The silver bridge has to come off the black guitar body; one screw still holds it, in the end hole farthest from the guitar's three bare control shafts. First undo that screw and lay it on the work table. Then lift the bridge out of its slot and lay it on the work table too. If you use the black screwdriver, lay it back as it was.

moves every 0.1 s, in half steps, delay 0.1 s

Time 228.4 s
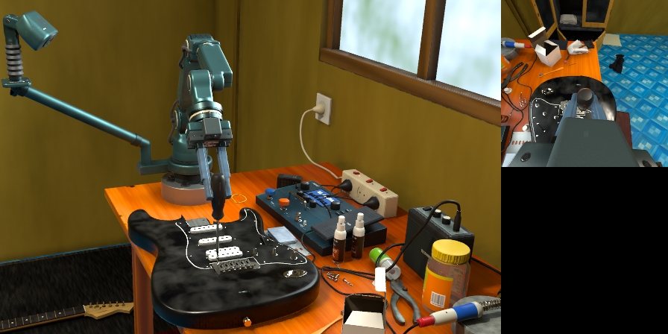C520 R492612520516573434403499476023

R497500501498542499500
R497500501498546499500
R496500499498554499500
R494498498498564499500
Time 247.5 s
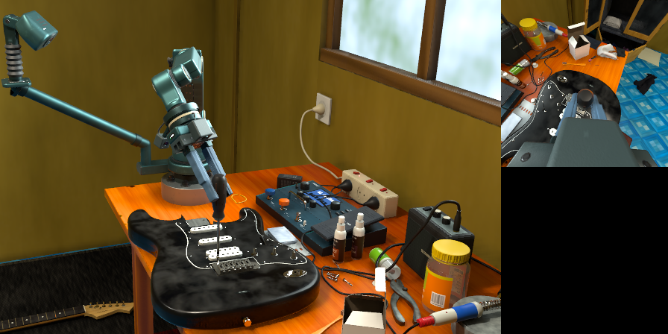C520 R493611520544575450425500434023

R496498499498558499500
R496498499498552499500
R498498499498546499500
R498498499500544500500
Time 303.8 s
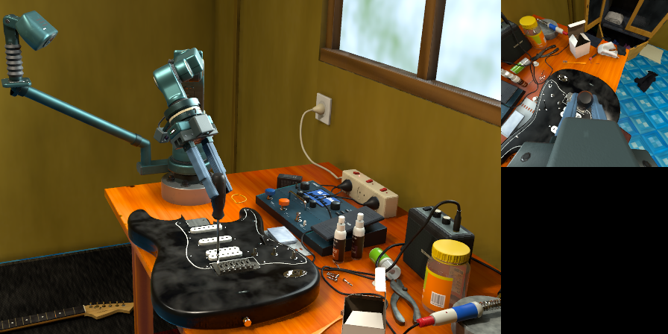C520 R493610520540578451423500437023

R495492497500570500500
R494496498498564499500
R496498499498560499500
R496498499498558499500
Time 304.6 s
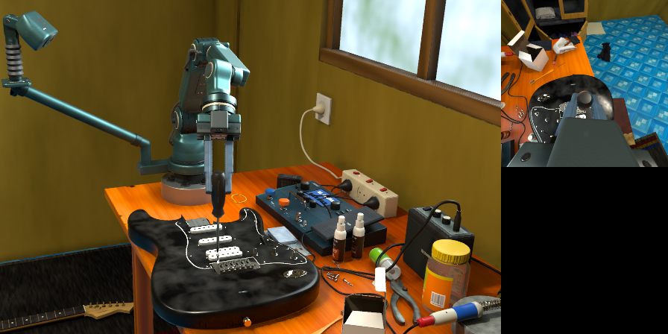C520 R492609520498578437400499503023

R493498500498578499500
R493498500498574499500
R494500501498566499500
R496500502498550499500
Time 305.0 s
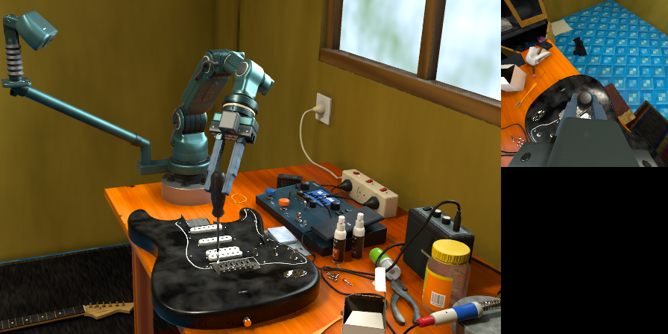C520 R491609520473578443410500543023

R498500503498532499500
hold
hold
hold
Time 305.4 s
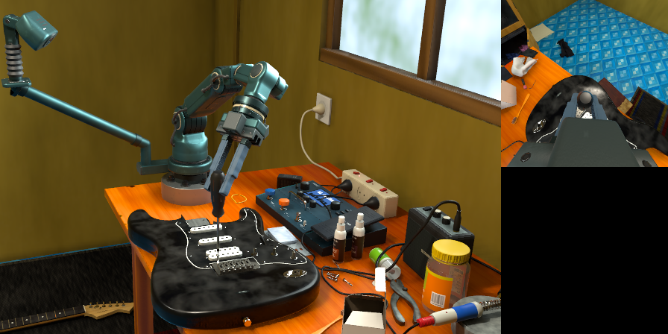C520 R490609520465577447416500555023

hold
R500502500502500501500
R500504500
R500512500
R500516500500498500500
R502514501500482500500
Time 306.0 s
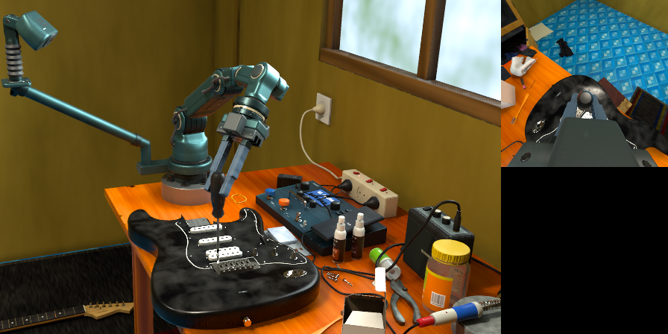C520 R490610520465578448417500555023

R505510503500464500500
R507512504500446500500
R507512507501432498500
R506512506503426499500
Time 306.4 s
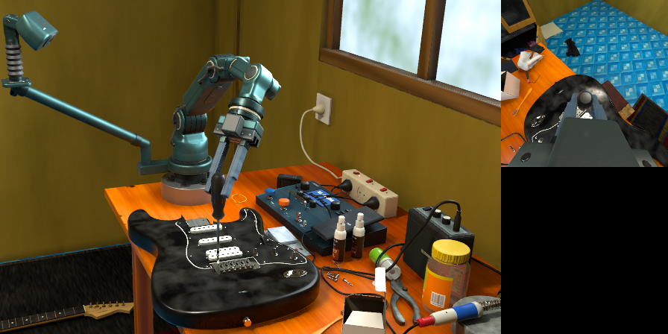C520 R491610520476577440407500537023

R506512506506426499500
R504512505504432501500
R504512505504438501500
R501512506504444501500
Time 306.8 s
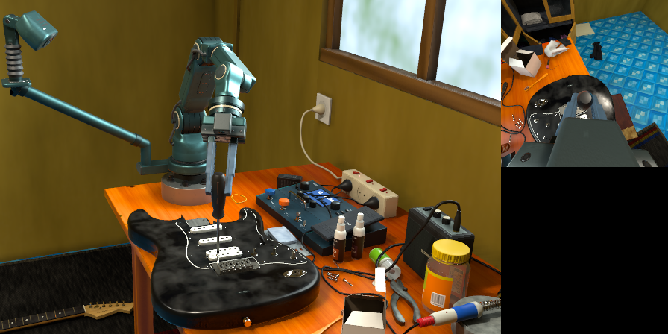C520 R492610520501576435400500498023

R501512506506446502500
R501512506506444502500
R501512506505442503500
R503512507505436503500
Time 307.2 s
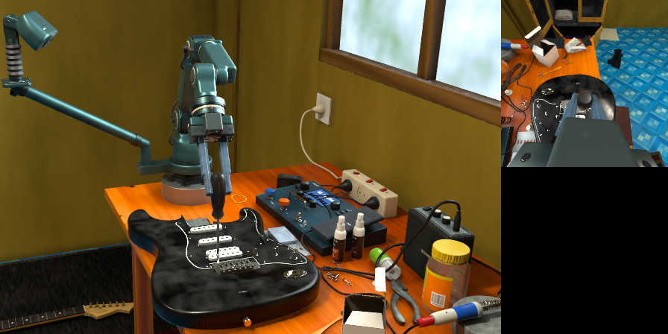C520 R492610520521576438405501468023

R503512507504430505500
R504512505504426505500
R502510504504430505500
R503506502502456504500
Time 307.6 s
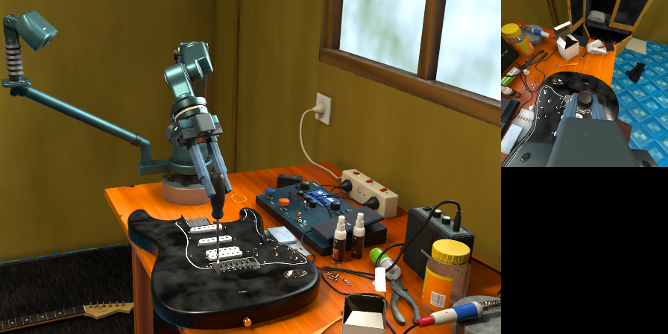C520 R493610521542576451423500436023

R504502498502492504500
R503496495502532504500
R500492493502558504500
R496490495502570501500
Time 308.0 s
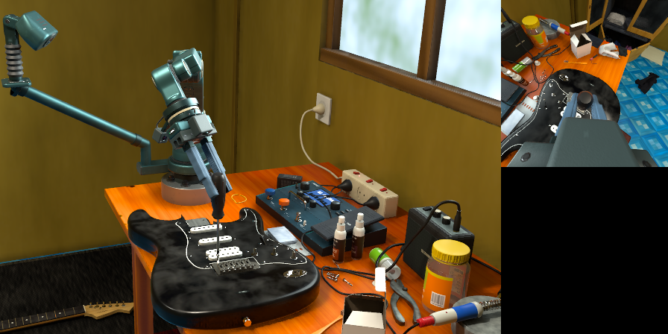C520 R493610520542578453425500434023

R495492497500570500500
R496496499498564499500
R496498499498560499500
R496498499498556499500
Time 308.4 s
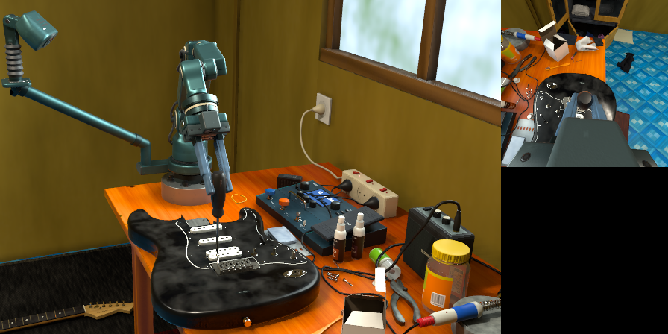C520 R492609520520578441406500467023

R497498498498556499500
R496498499500560500500
R496500499500566500500
R493498500498574499500
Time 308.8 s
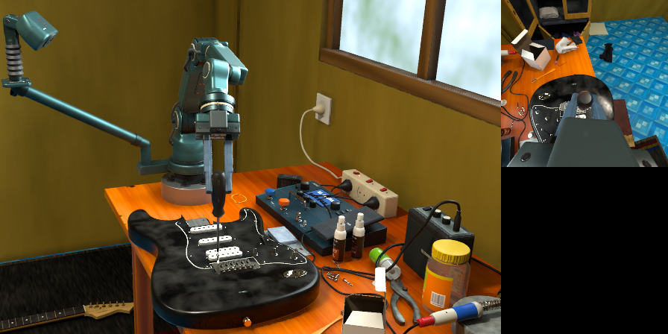C520 R492609520500578437400499499023

R493498500498578499500
R493498500497574501500
R494500501497564501500
R496500502498548499500
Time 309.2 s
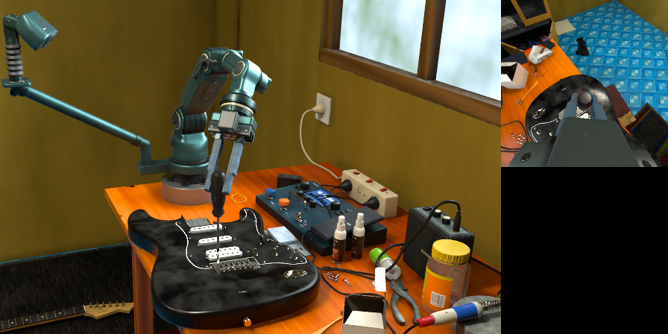C520 R491609520477578441406500535023

R498500503498528499500
R499500502500514500500
hold
hold
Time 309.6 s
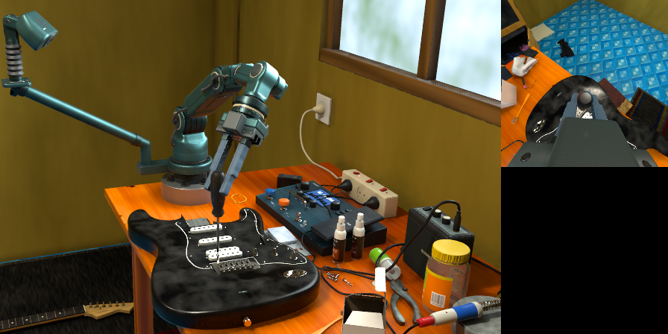C520 R490609520465577447416500555023

R500500500
hold
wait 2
R502500501501500498500
R502502501
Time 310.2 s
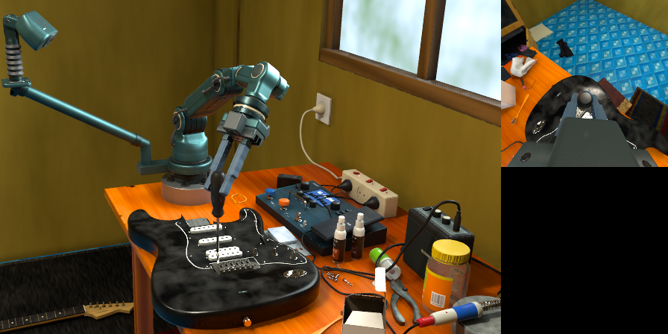C520 R490609520465577447417500555023

R502504501
R500510500
R500516500500496500500
R502514501500484500500
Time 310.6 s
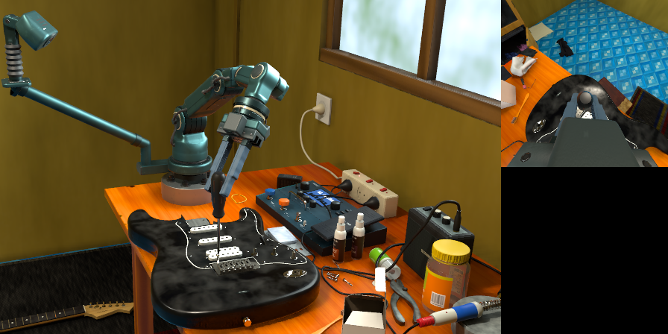C520 R491609520466578447416500555023

R505514503500466500500
R507514504502448501500
R506514506503434499500
R506514506504426501500
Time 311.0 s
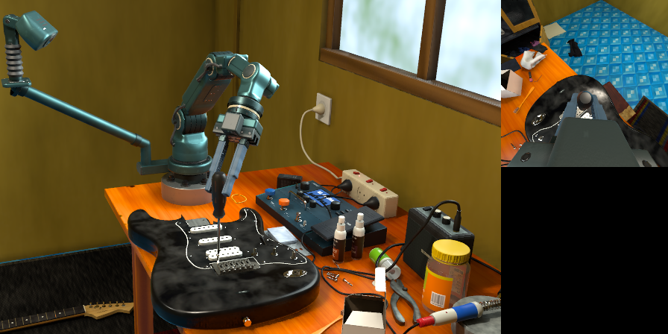C520 R491609520476577440407500538023

R503516507506426499500
R503514507504430501500
R501514506506438502500
R501516506506442502500
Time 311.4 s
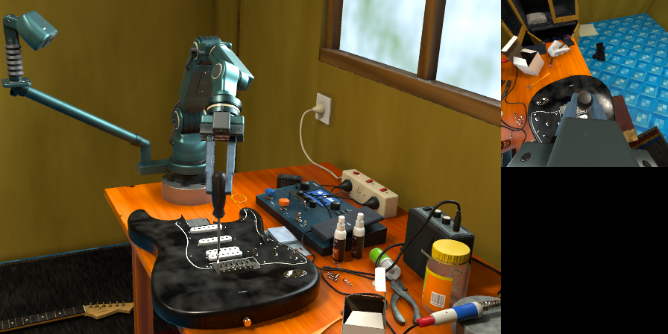C520 R492609520504576435400501494023

R501516506508444503500
R501516506507444504500
R501516506507442504500
R501514506504436505500
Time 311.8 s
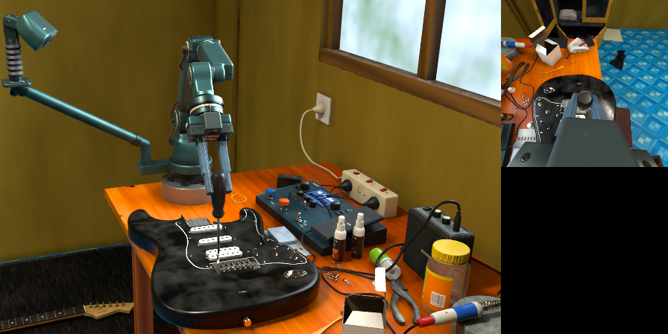C520 R492609520524576440406501465023

R501514506504430505500
R503514507504426505500
R502514504504430505500
R503510502501456506500
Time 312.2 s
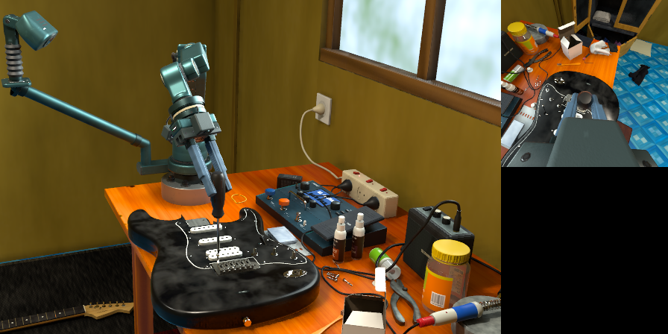C520 R493609521544577453427501432023

R505504496501492506500
R503500495502532504500
R500494493502558504500
R496494495501568503500
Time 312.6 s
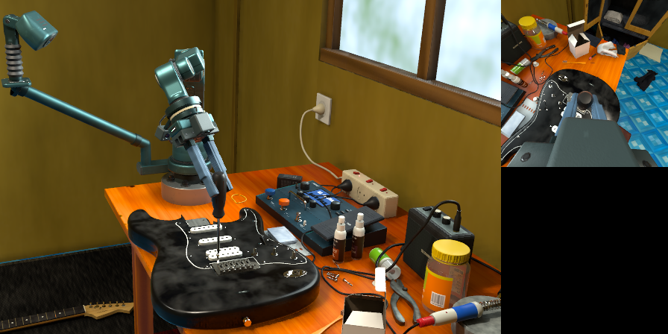C520 R493609520539578451422500438023

R495492497500570500500
R494496498498564499500
R495496497498560499500
R497498498498558499500
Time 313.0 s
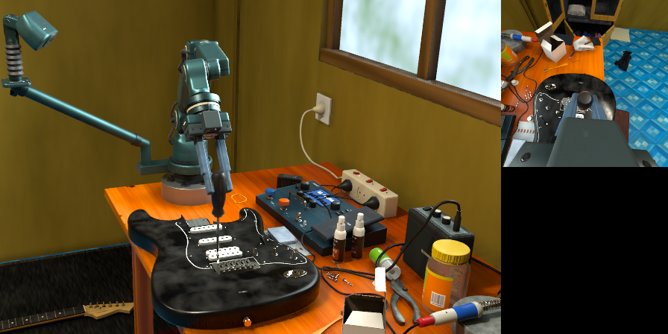C520 R492609520520578441406500467023

R497498498498558499500
R496498499500562500500
R494498501500566500500
R493498500500574500500
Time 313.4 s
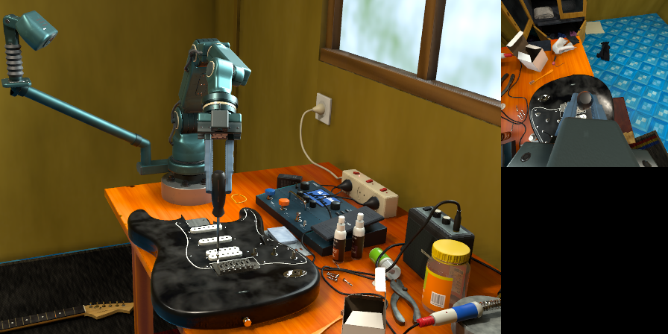C520 R492608520500578438400500499023

R493498500498578499500
R493500500497574501500
R494500501497564501500
R496502502498546499500
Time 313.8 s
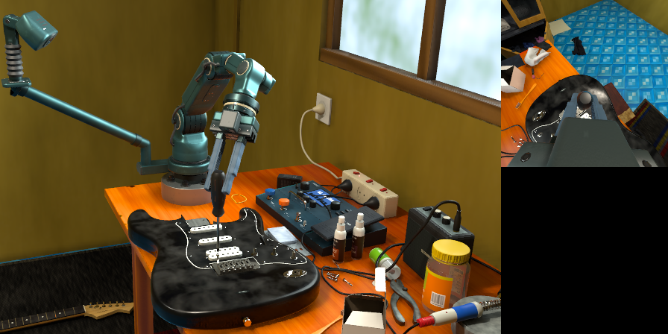C520 R491608520474578443409499540023

R498502503498528499500
hold
hold
hold
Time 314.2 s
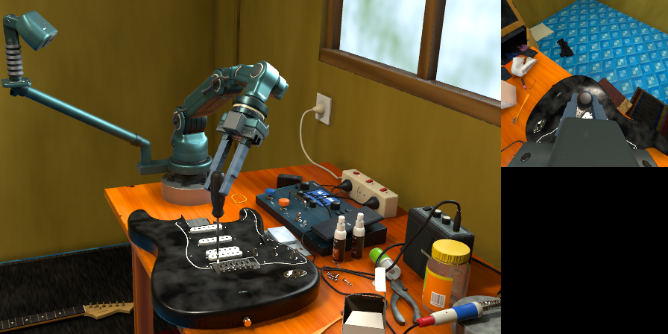C520 R490609520465578447416500555023

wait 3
R501500503503500499500
R501502503
R500510500
R500516500500498500500
R502514501500484500500
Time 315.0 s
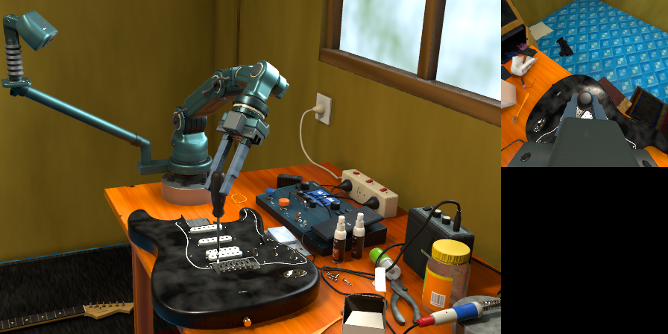C520 R490609520466578448416500555023

R505514503500468500500
R507514504500448500500
R507514504501434498500
R506512506504426498500
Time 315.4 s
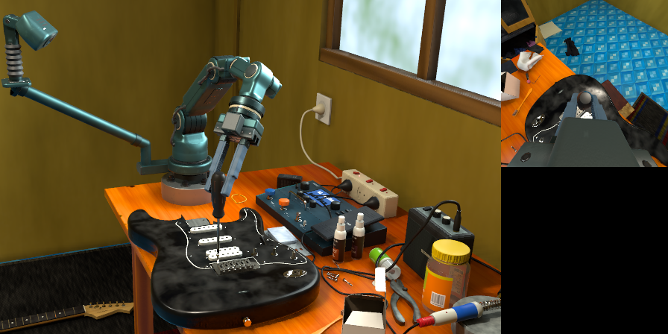C520 R491610520473577443410500543023

R506512506506426499500
R504512505504430501500
R504512505504436501500
R503512507504442501500
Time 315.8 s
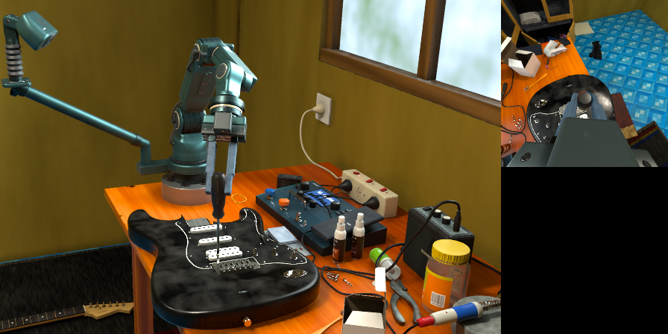C520 R492610520501577436400500499023

R501512506506444502500
R501512506506444502500
R502512504505440503500
R504512505505434503500
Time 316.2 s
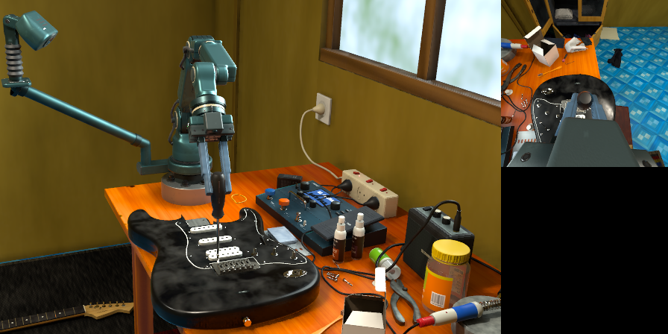C520 R492610520521577439405501468023

R504512505504428505500
R503512507504426505500
R503510507502432504500
R503506502502458504500
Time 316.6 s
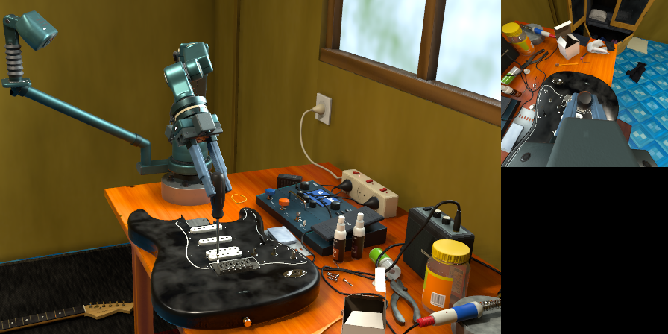C520 R493610521542577452424500435023

R506502499502490504500
R503496495502528504500
R501492496502556504500
R496490495502570501500
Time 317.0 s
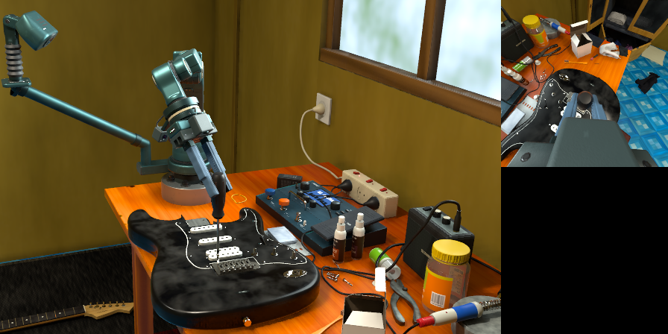C520 R493609520544578455429500430023

R495492497500570500500
R495496497498566499500
R496498499498562499500
R496496499498558499500
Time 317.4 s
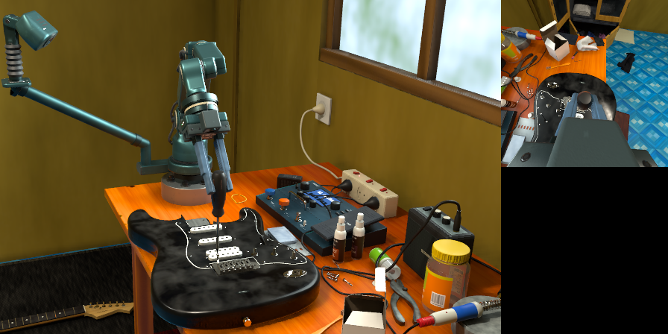C520 R492609520521578442406500466023

R496498499498558499500
R494498498500562500500
R494500498500568500500
R493498500498574499500
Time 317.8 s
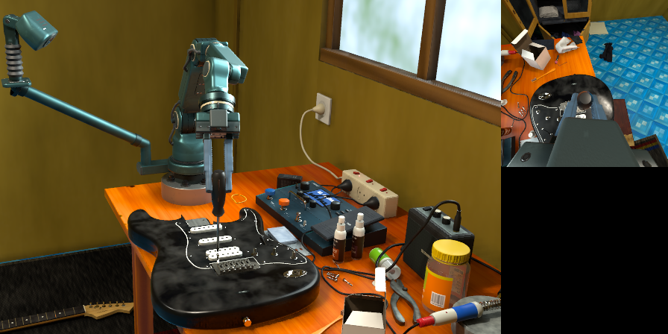C520 R492608520500578438400499499023

R493498500498578499500
R494498501498572499500
R494500501498562499500
R496502502498548499500
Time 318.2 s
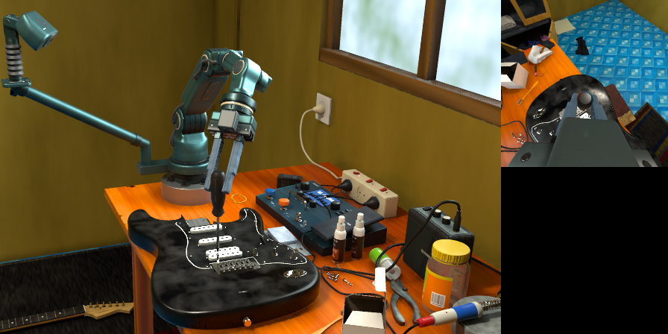C520 R491608520475578443408500540023

R498502503
R499500502500514500500
hold
R500500500
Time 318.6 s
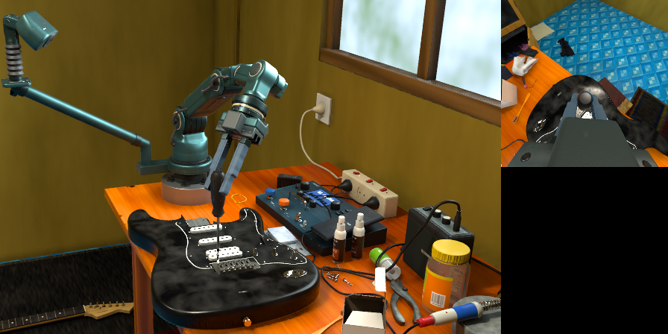C520 R490608520466578448416500555023

hold
hold
hold
hold
R500504500
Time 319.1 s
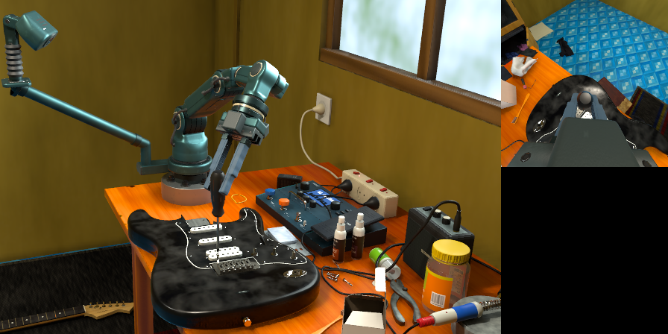C520 R490608520466578448416500555023

R500510500
R500516500500498500500
R503514502500484500500
R505510503500470500500
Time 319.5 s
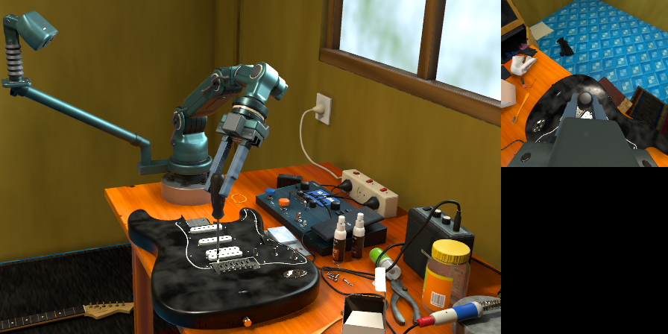C520 R490609520467578447415500553023

R507510504500450500500
R507510504503436499500
R506512506503426499500
R506512506504424501500
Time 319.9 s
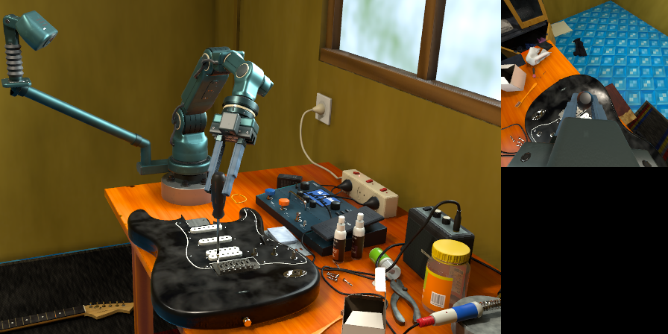C520 R491609520484577438403500524023

R506510506504430501500
R504510505504436501500
R504512505506440502500
R501512506506442502500
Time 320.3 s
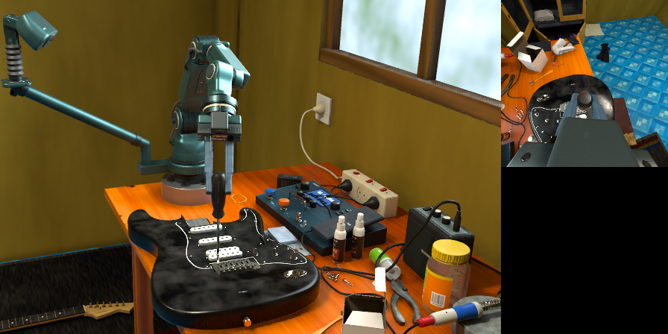C520 R492609520508577436401500487023

R501512506506442502500
R501512506506440502500
R503512507505434503500
R503510507504428505500
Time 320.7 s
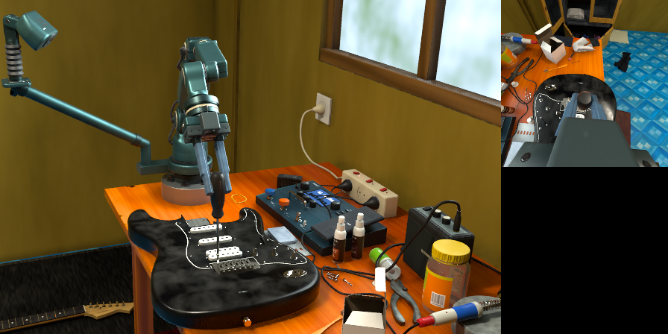C520 R492609520526577441408501460023

R504510508504428505500
R503510507502432504500
R503506502502458504500
R507502497502490504500
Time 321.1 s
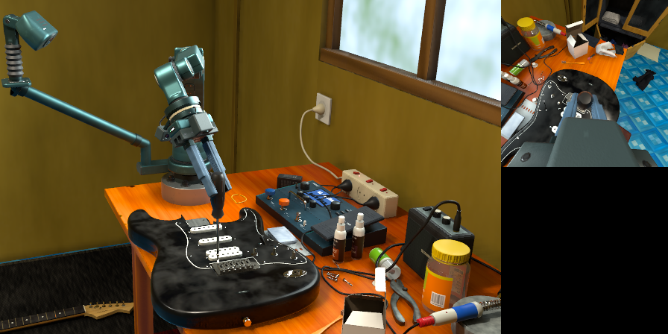C520 R493609521545577455429500429023

R504496493502528504500
R502492494502556504500
R496490495502570501500
R495492497500570500500
